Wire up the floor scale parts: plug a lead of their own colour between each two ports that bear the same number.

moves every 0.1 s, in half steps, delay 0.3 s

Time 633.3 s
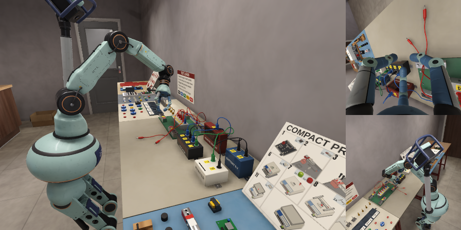C519 R482579501481578441543561567032t500476646i521512646m479512647e434485495

R498528494
R498510498498500502500
R500500500500500500500
hold
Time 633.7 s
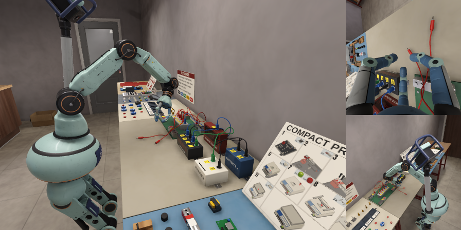C519 R481590496470572437531569565032t500476646i521512646m479512647e441494497

hold
hold
R494494502502508498500
R486492503506518494500
R482500501509530493500
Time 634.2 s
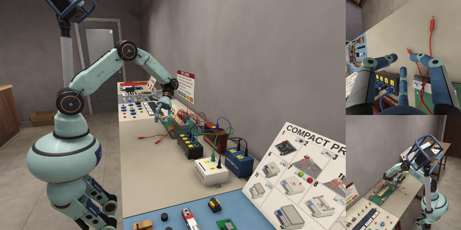C519 R481590496470572437531569565032t500476646i521512646m479512647e441494497

R480510501508542495500
R480516501508548497500
R480518501506548496500
R480520501504548498500
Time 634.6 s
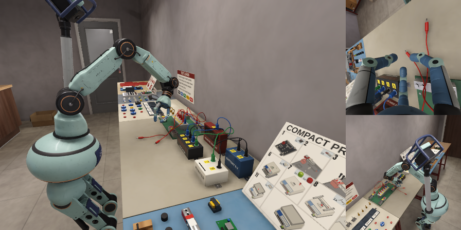C519 R477590497461576449548564560032t500476646i521512646m479512647e441491493

R480522501504548500500
R480526501502548502500
R478528498500548504500
R476534498499548508500
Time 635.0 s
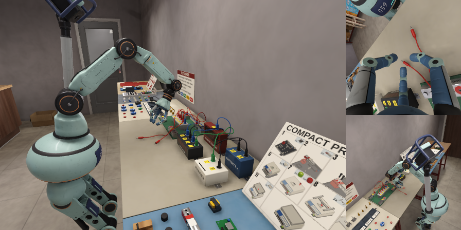C519 R473594498448578466566562543032t500476646i521512646m479512647e444492488

R476540500497546510500
R480540501497530510500
R484536501497514510500
R492520501498506506500
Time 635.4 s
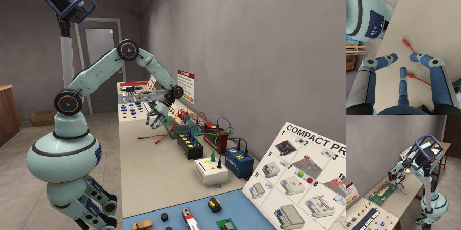C519 R467601498436576487574565517032t500476646i521512646m479512647e449495484

hold
hold
hold
hold
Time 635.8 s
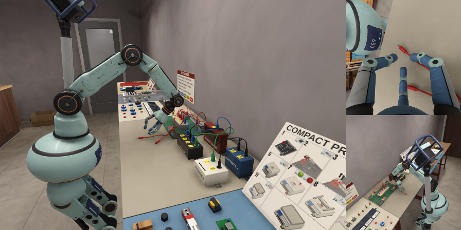C519 R465607499431572493571570507032t500476646i521512646m479512647e451499484

R484514499500496500500t500504501i497498501m505497500
R466526498500494500500
R462528497500494500500t500505500i496498500m505497500
R464528499502494500500t500502499i498499499m502499499
R476530500t500507497i491495496m508495496
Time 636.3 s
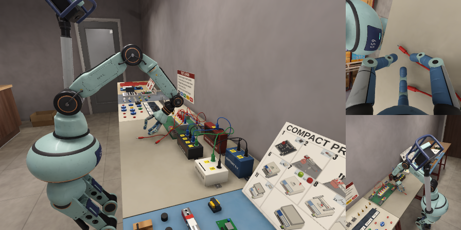C519 R462609498431572491571570508028t500478647i520512647m481511647e451499485

R490528499t500501500i497498500m501500500
R498522498t500505498i494496497m507496497
R500514500t500510496i488493494m513493493
Rt500498501i502502502m497502502
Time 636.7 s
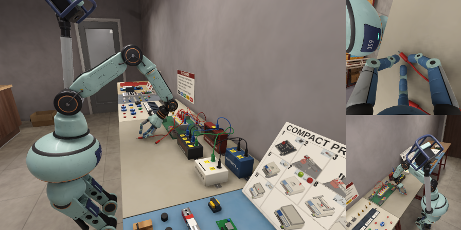C519 R456615498431572490571570511015t500484645i514508645m487507645e452501486

R500502500i506505504m493505504
Rt500492503i507507504m491507504
Rt500497501i507507504m492507503
Ri507508505m492508504
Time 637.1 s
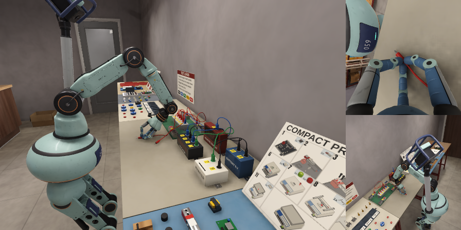C519 R456618498431572490571570511007t500487645i510504644m490504644e452502486

Ri508508505m492508504
Ri508509504m492509504
Rt500504500i489496496m510497497
Ri489496495
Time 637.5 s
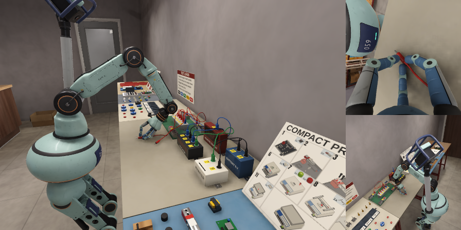C519 R456617498431572490571570511014t500482647i512505645m487506645e452502486

hold
Ri494500498m504501499
Rt500502500i493500498m504503500
hold
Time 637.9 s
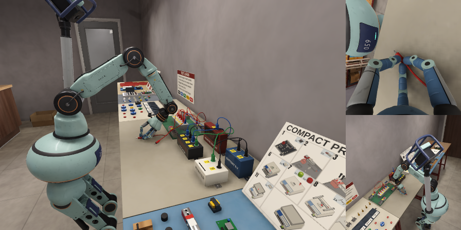C519 R456618498431572490571570511006t500485647i508503644m491503644e452502486

Rt500503500i493499497m503503500
hold
Rt500503499i492498497
Rt500502498m502504500
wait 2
Rt500498501
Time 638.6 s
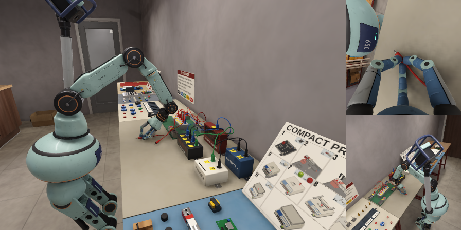C519 R456618498431572490571570511004t500488646i507503645m490503645e452502486

R500498500t500496502i491498496
R502488500t500496502
R506472504t500498501m504503499
R511448509t500501500m507498497
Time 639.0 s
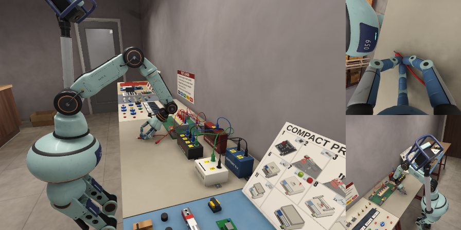C519 R456617498431572490571570511006t500485647i505502644m489505646e452502486

R513440511t500502499i493499497m509495496
R508462507
hold
hold
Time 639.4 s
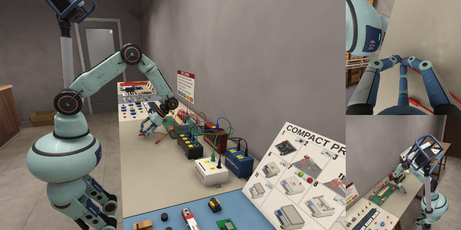C519 R458608500431572490571569511005t500485647i505501644m489506646e449496486

hold
hold
hold
hold
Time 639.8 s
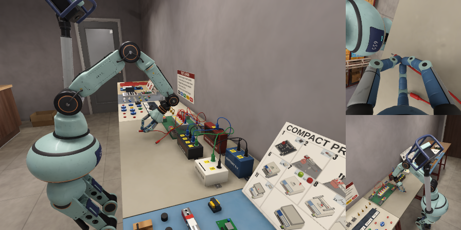C519 R458607500431572490571570511004t500486647i505501645m490504646e448496486

hold
hold
hold
hold
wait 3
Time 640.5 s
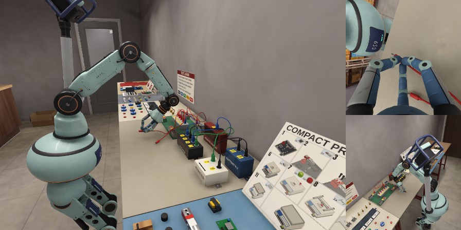C519 R458607500431572490571570511004t500486647i505501645m490504646e448496486

hold
hold
hold
hold
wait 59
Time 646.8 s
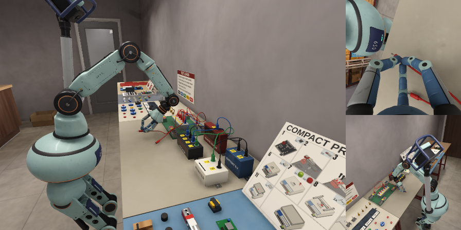C519 R458607500431572490571570511004t500486647i505501645m490504646e448496486

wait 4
R500516500
R500534500
R500540500
R500538500
R500528500
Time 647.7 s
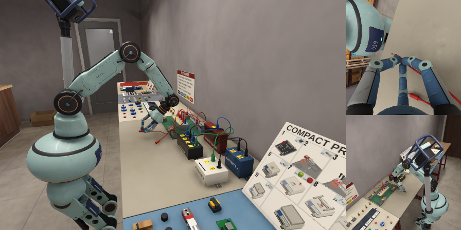C519 R458609500431572490571570511004t500486647i505501645m490504645e450498486

R502518500
R500512500500500498500
R500508500
hold
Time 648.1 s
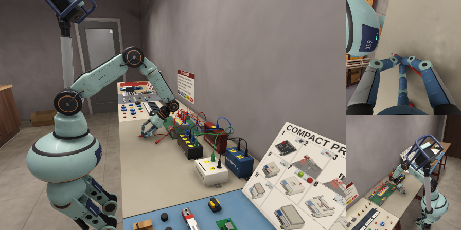C519 R458616500431572490571570511004t500486647i505501645m490504645e453502487

hold
hold
Rt500490500i518513502m488509501
Ri521515502m486511501
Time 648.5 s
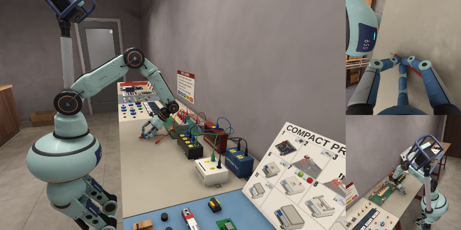C519 R458618500431572490571569511003t500486647i505501645m490504645e453503487

Ri523516502m484512502
Ri515511502m487511502
Ri511510502m489510502
Ri508509503m491509503
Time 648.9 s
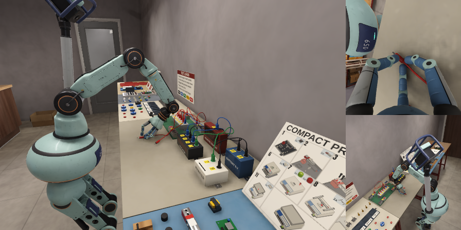C519 R458617500431572490571569511023t500478647i517508644m483508644e453502487

Rm492509504
Ri506509504m493509504
R500506500m493510504
R500504500i505510505
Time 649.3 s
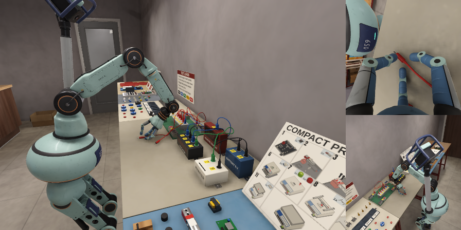C519 R458617500431572490571569511033t500476647i523511644m478511645e452502487

R504496500m494510504
R512486499498502500500i504510504
R520478499i503508503m497508503
R522472500500502500500m499503502
R522470500500504500500i496495499m505494499
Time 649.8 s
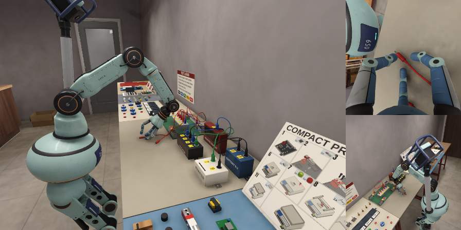C519 R459615500431572490571569510040t500476647i525516648m474517648e452502487

R522470500i494492498m506492498
R516478499500502500500i495493497m505493497
R508490501i497496498
hold
